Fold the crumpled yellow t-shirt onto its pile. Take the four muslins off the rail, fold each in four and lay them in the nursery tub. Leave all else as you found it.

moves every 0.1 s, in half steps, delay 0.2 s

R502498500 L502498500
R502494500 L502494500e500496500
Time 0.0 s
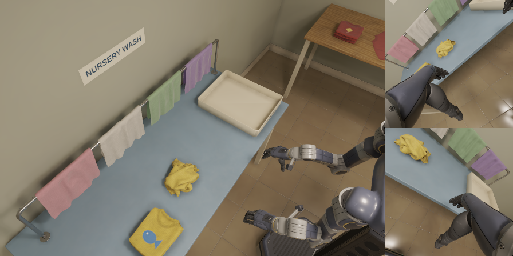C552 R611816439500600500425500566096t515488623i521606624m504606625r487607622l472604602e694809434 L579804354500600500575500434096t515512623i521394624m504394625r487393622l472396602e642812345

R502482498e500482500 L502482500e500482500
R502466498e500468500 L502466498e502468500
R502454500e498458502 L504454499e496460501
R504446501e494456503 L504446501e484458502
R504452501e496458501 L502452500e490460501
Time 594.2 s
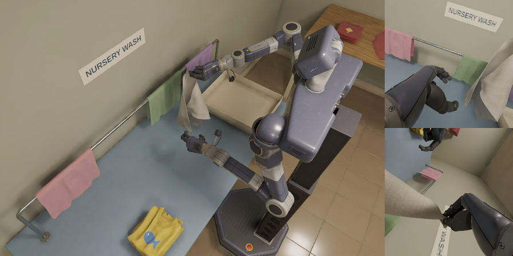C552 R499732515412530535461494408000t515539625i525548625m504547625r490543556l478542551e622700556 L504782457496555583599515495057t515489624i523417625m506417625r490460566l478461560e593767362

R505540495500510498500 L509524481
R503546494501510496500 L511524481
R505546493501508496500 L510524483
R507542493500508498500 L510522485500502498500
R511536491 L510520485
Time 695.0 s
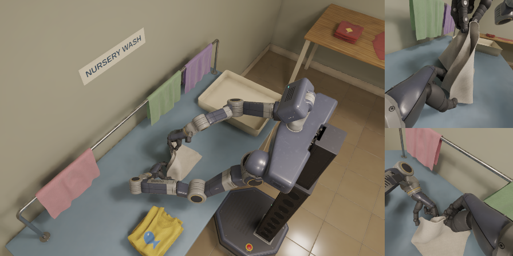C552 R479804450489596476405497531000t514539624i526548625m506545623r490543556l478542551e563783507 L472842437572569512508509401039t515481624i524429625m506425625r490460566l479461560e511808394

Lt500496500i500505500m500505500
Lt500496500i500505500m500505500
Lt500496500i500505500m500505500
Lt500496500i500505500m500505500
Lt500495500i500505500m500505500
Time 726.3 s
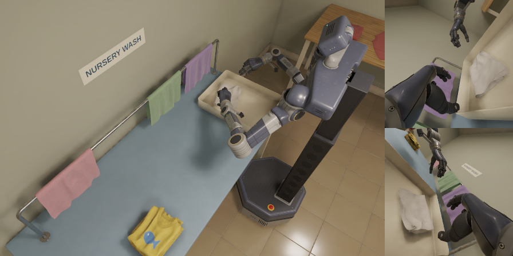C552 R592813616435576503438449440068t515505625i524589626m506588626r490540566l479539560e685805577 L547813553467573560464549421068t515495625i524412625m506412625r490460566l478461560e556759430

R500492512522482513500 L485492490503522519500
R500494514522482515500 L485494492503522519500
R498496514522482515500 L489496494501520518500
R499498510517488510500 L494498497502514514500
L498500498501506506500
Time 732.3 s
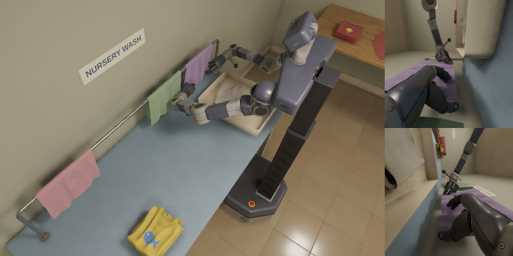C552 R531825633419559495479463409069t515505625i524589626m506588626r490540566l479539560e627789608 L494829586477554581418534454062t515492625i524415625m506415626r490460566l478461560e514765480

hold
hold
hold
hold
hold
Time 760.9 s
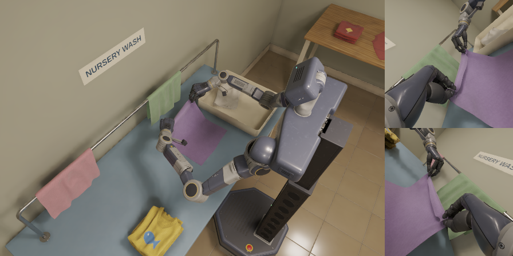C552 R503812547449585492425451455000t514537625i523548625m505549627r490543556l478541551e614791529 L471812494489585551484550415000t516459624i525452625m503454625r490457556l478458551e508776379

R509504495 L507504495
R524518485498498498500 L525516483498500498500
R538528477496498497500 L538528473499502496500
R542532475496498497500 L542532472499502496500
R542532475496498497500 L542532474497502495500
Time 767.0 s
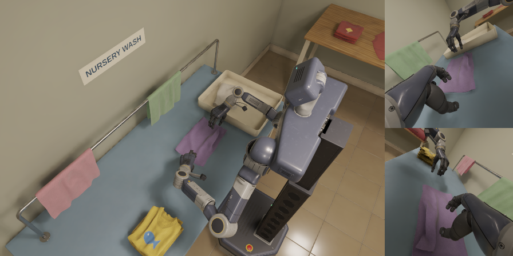C552 R537829511481596481422473443051t515514625i524580625m506580625r490541565l478539560e631805509 L503831446515592536489538408062t515491624i524415625m506414625r490460566l479461559e534778343

R431502456511492491500 L472498484494492497500
R427504456511490491500 L472498486496492497500
R427506456511490491500 L473500488496490499500
R429506456511492491500 L475500490494490499500
R431508456511492491500 L477498493494492497500
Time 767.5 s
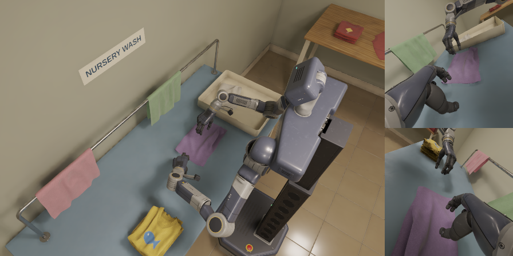C552 R517829499492599490426488434052t515513625i524580625m506580625r490541565l478539560e611796521 L494831441515593533497533406062t515492624i524415625m506414625r490460566l479461559e531775343

R433510458511492491500 L479498493494492497500
R437510461513490492500 L481498493494492497500
R442510464511490491500 L480498495494492497500
R452512469509492493500e427456476 L482498496496492499500
R459514474509494495500 L486498496496494499500e493500505
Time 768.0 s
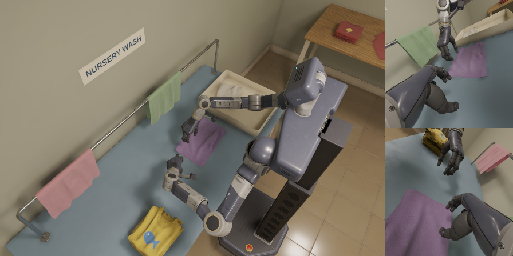C552 R498832488502600502432503426052t515513625i524580625m506580625r490541565l478539560e587784519 L487831439516595529506528404062t515492624i524415625m506414625r490460566l479461559e527772343

R467516479 L488498498
R470522480502500500500 L490498499
R474526482 L490498499
R482526485 L492498499
R491516493 L496498499
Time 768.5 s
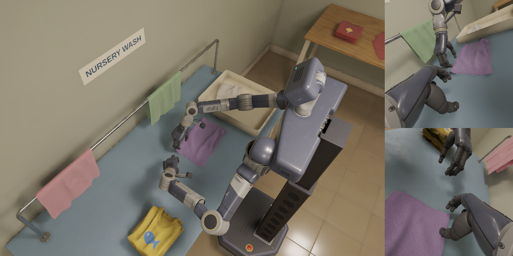C552 R487837481506600507435509424052t515513625i524580625m506580625r490541565l478539560e574777511 L482831437515595527510526404062t515492624i524415625m506414625r490460566l479461559e526772344

hold
hold
hold
hold
hold
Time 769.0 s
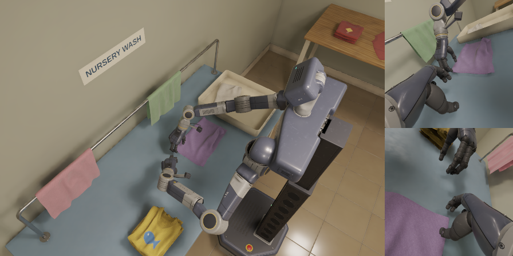C552 R485840479506600507435509425052t515513625i524580625m506580625r490541565l478539560e573777508 L481831437515595527509526404062t515492624i524415625m506414625r490460566l479461559e525772345

hold
hold
R504498503
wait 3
R504514501
R504532503
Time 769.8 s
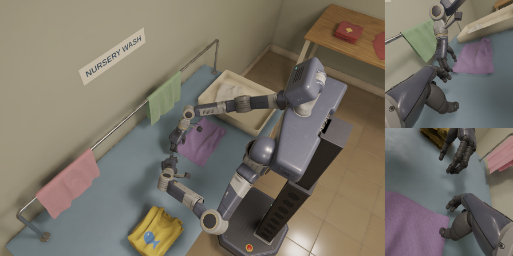C552 R485840480506600507435509425052t515513625i524580625m506580625r490541565l478539560e573777509 L481831437515595527509526404062t515492624i524415625m506414625r490460566l479461559e525772345

R506538503
R506536503
R506522501
hold
hold
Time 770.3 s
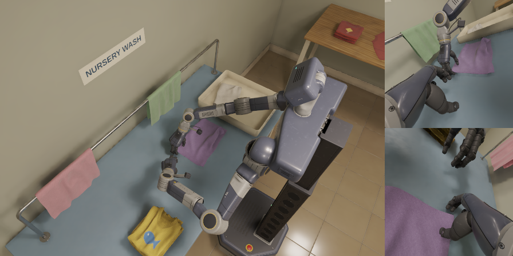C552 R486849480506600507435509425052t515513625i524580625m506580625r490541565l478539560e572778505 L481831437515595527509526404062t515492624i524415625m506414625r490460566l479461559e525772345

hold
Rt500505500i500496500m500496500
Ri500495500m500495500
Rt500505500i500495500m500495500
Rt500505500i500495500m500495500
Rt500505500i500495500m500495500
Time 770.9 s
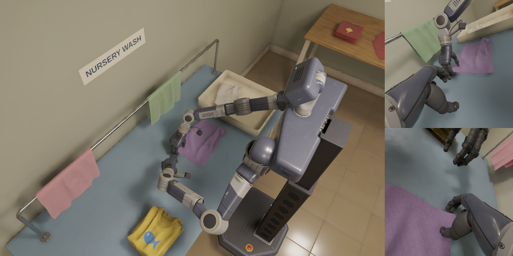C552 R486849480506600507435509425044t515517625i524576625m506576625r490541565l478539560e572778505 L481831437515595527509526404062t515492624i524415625m506414625r490460566l479461559e525772345

Rt500504500i500495500m500495500
Rt500505500i500495500m500495500
Rt500505500i500495500m500495500
Rt500505500i500495500m500495500
Rt500506500i500495500m500495500
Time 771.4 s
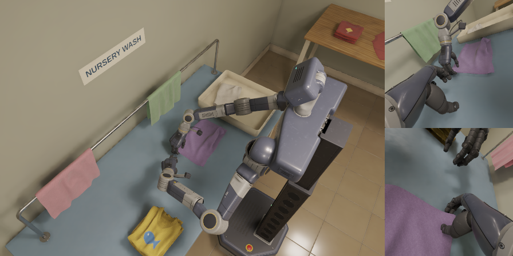C552 R486849480506600507435509425029t515524625i524568625m506568625r490541565l478539560e572778505 L481831437515595527509526404062t515492624i524415625m506414625r490460566l479461559e525772345

Rt500506500i500495500m500495500
Rt500505500i500494500m500495500
Rt500506500i500494500m500495500
Rt500506500i500494500m500495500
Rt500506500i500494500m500495500
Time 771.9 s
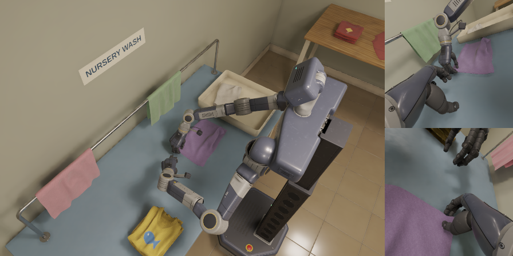C552 R486849480506600507435509425013t515532625i524560626m506561625r490541565l478539560e572778505 L481831437515595527509526404062t515492624i524415625m506414625r490460566l479461559e525772345

Rt500506500i500494500m500495500
Rt500506499i500493499m500495500
Rt500508499i500493498m500495500
Ri499494498m500495500
Rt500505499m500494499
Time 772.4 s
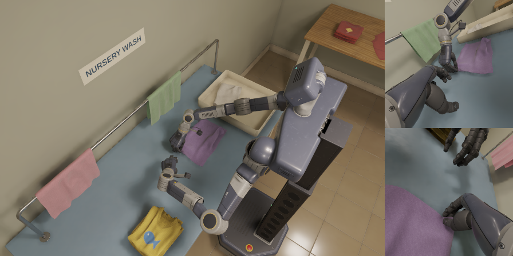C552 R486849480506600507435509425000t515539625i525552626m506553626r490541565l478539560e572778505 L481831437515595527509526404062t515492624i524415625m506414625r490460566l479461559e525772345

Rt500507498i499498500m499496498
Rt501513495i499496499m499493496r500500498l501500498
Rt502519493i498494498m499491495r500500497
Rl501500497
Rr500500497
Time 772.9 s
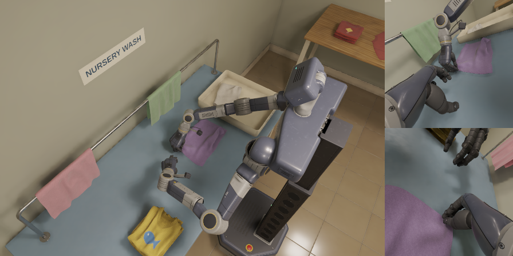C552 R486849480506600507435509425000t515541625i524548625m506552626r490541564l479539559e572778505 L481831437515595527509526404062t515492624i524415625m506414625r490460566l479461559e525772345

Rr500500497l501500497
hold
Rr500500497l500500498
Rl500500498
Rr500501497
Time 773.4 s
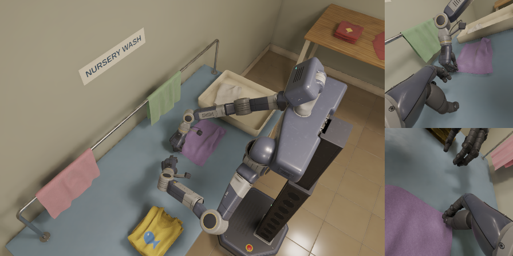C552 R486849480506600507435509425000t515542625i524547625m507552626r490540560l479539554e572778505 L481831437515595527509526404062t515492624i524415625m506414625r490460566l479461559e525772345

R502496500l500501498
R502482498
R503462496r499501499l500501499
R503454496l500501499
R503452496i498495498r499501499
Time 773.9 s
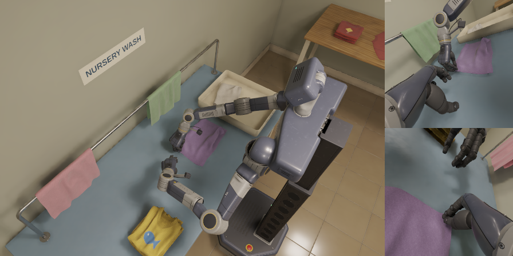C552 R485845480506600507435509425000t515542625i524547625m507552626r490541557l479540552e573778507 L481831437515595527509526404062t515492624i524415625m506414625r490460566l479461559e525772345

R503452496r500502499l500501499
R503452496e494482515
R501452496r500501500
R501452496
R503452496
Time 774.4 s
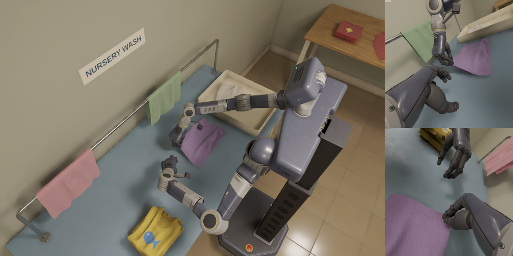C552 R485832478505600507435509425000t515542625i523547625m507552626r490543556l478541551e573775511 L481831437515595527509526404062t515492624i524415625m506414625r490460566l479461559e525772345

R503452496
R503468496
hold
hold
hold
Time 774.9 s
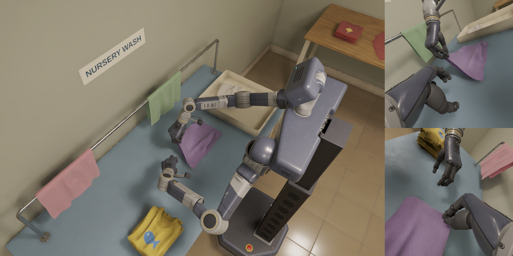C552 R485823478506600507435509425000t515542625i523547625m507552626r490543556l478541551e572772513 L481831437515595527509526404062t515492624i524415625m506414625r490460566l479461559e525772345

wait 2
R508482501
R510464501
R510458501
R512460502
R512460502
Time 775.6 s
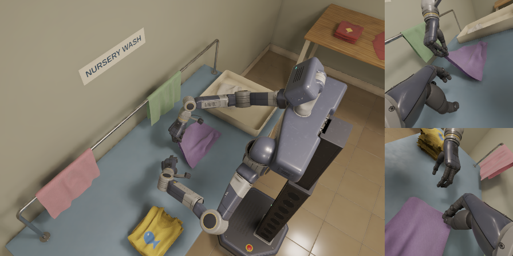C552 R486818478506600507435509425000t515542625i523547625m507552626r490543556l478541551e573771515 L481831437515595527509526404062t515492624i524415625m506414625r490460566l479461559e525772345

R510458501
R510458501
R510462501e496482512
R508478501
hold
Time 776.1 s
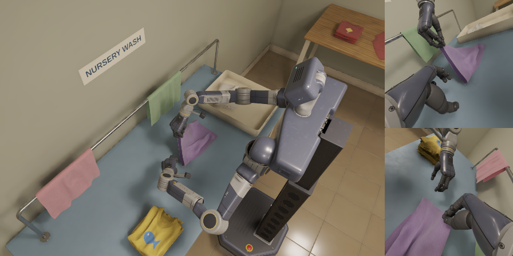C552 R488807478505600507435509425000t515542625i523547625m507552626r490543556l478541551e573768518 L481831437515595527509526404062t515492624i524415625m506414625r490460566l479461559e525772345

R504498501
hold
hold
hold
hold
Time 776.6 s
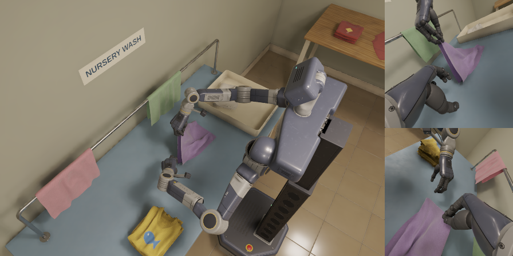C552 R488806478506600507435509425000t515542625i523547625m507552626r490543556l478541551e573768518 L481831437515595527509526404062t515492624i524415625m506414625r490460566l479461559e525772345

hold
L493498507500490488500t500501500i500499500
L484500514499482478500t500507500i500493500m500494500
L483500518498482473500
L485500518498482473500
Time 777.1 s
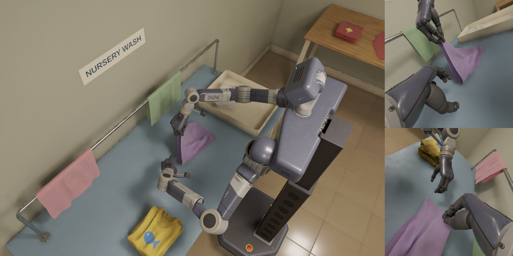C552 R488806478506600507435509425000t515542625i523547625m507552626r490543556l478541551e573768518 L480831438520594528516525404063t515492624i524414626m506414625r490460566l479461559e523772347

L490500517498480473500
L494502515498480473500
L498502516500480474500
L502502516500480474500
L504504517498482473500
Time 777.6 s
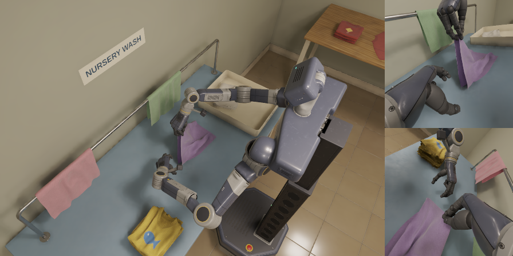C552 R488806478506600507435509425000t515542625i523547625m507552626r490543556l478541551e573768518 L477831443539587531538516409075t515498624i524408625m506409625r490460566l479461559e518771351

L504506517498482473500
L508504517500480474500
L512506516499482476500
L516506518499486482500
L519508521498490488500
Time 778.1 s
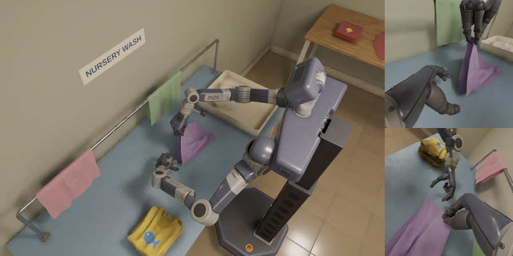C552 R488806478506600507435509425000t515542625i523547625m507552626r490543556l478541551e573768518 L478833448554575539557502418075t515498624i524408625m506409625r490460566l479461559e516771354

L527512526499496494500
L535516527
L535518525
L528520520
L524522515
